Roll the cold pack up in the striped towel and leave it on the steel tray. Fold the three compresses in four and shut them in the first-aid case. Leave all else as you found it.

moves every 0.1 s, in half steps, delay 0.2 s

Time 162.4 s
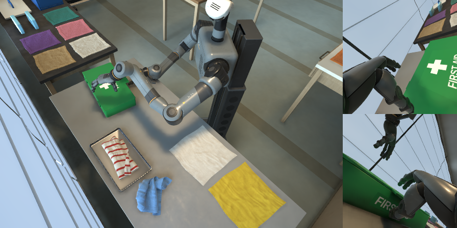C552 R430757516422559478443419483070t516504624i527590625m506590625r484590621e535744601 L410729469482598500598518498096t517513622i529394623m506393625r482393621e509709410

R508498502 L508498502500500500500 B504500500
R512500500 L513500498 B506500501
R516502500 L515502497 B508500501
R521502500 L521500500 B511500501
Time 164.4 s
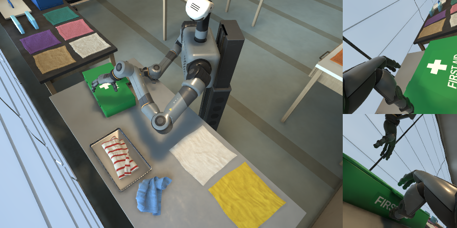C552 R430757516422559478443419484070t516504624i527590625m506590625r484590621e527742607 L410729470482598500598518497096t517513622i529394623m506393625r482393621e495712399

hold
hold
hold
hold
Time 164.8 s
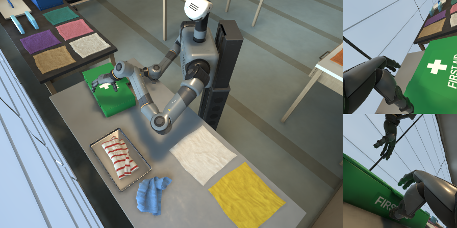C552 R431757516422559478443419484070t516504624i527590625m506590625r484590621e527742607 L410729470482598500598518497096t517513622i529394623m506393625r482393621e495712398

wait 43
R502498501498500499500t500502500m500498500r500499500
R503498502497502498500t500507500i499494500m500493500r501493500 L497500501501498498500
R505496503494504499500t500512500i499490500m500488500r501488500 L494500503
R507494504490506497500t500511500i499490500m500488500r501488500 L491500504500496496500
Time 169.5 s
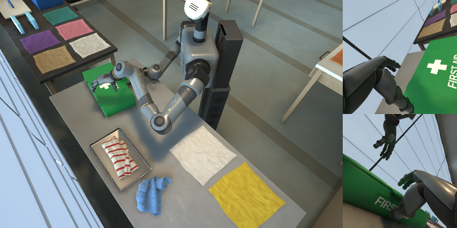C552 R431756516422559478443419485066t517506624i527589625m506588625r484588621e527742607 L410729470483599501599517498096t517513622i529394623m506393625r482393621e494712399

R510492506487510495500t500509500i499490500m500495500r500495500 L488500505501494494500
R512490507482512494500t500502500i500495500m500496500r500496500 L485500505502492492500
R515488506479512492500t500502500i500496500 L481502505501492491500
R517488507477514491500i500497500 L479502508501490491500
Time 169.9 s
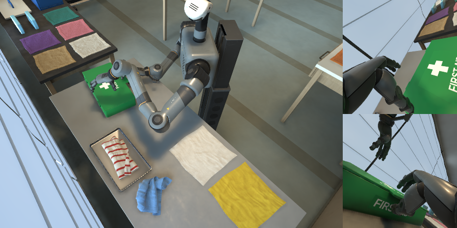C552 R433755518423560477440420497044t517517624i526576625m506578625r485578621e531744606 L407729471487599501599513503096t517513622i529394623m506393625r482393621e491712402

R517492507476516490500t501509499i499493499m500496500 L479502508502490489500
R513496505475516492500t500501500i500499500m500499500 L481504509502490489500
R511496504475516492500i500502500 L483504509502490489500
R511500504475518492500 L483504509502488489500
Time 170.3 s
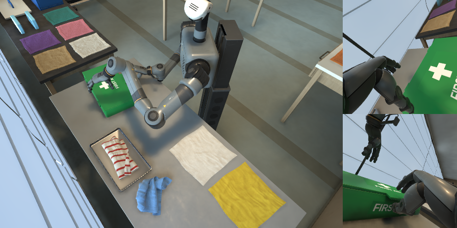C552 R436753519424560475435426518035t517521623i526571625m506574625r485576621e537747601 L403730473495600501599505510096t517513622i529394623m506393625r482393621e486711407

R510502503473518491500m500501500e519514472 L483504509503488490500
R508506502473516491500 L483504509503490490500
R509506501475516492500 L483506509502490489500
R509508501475518492500 L485508510502490489500
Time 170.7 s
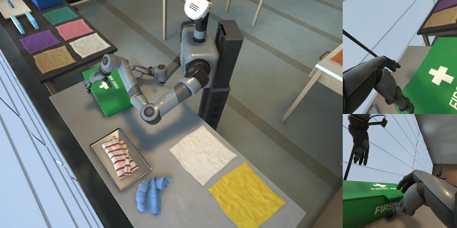C552 R438753520425560472435438543040t517518624i526575625m506575625r485576621e542750596 L400731475504600503598495519096t517513622i529394623m506393625r482393621e481710413

R509508501475518492500 L488508509502490489500
R508508498475516492500 L488508509502490489500
R508510498475516492500 L488508509502488489500
R505510499475516492500 L489510510502488489500
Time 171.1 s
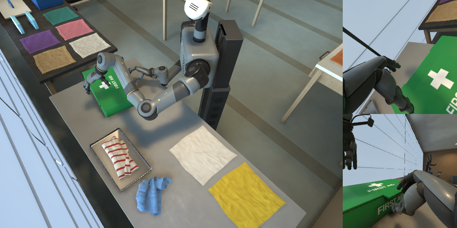C552 R440755520425559470438452562040t517518624i526575625m506575625r485576621e547753588 L397733477512599505595487527096t517513622i529394623m506393625r482393621e477709418

R505510499476516490500 L491510511503490490500
R504510498476516490500 L492510509502490489500
R502510497475516492500 L492510509502490489500
R501512498475516492500e508508467 L491512511502490489500
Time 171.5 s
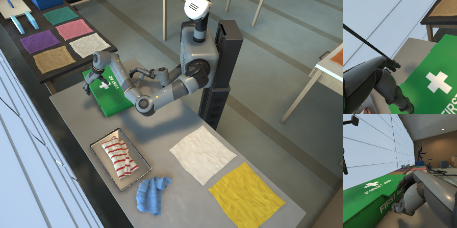C552 R441757519425558468443467575040t517518624i526575625m506575625r485576621e550755580 L395735479519598508592480534096t517513622i529394623m506393625r482393621e474708424

R501514498474516489500e508506467 L494514510503490490500
R501514498474516489500e506504466 L496516511503490490500
R501514498476518490500e497504477 L497524510503490490500
R502516497475516492500e484506491 L497532510506490490500
